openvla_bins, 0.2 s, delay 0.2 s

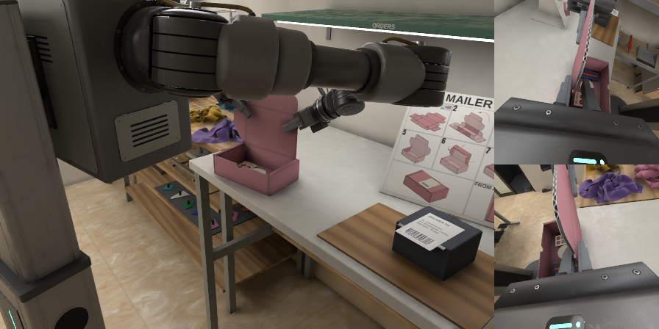R 118 -106 1096, -63 29 72, 65 -31 70, 7. L 11 -158 1173, 63 73 -27, -65 30 -70, 20. Base. Camera 526, -2 -91 -42

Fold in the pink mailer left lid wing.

128 128 128 128 128 128 0 105 114 149 128 129 127 80 128 128 128
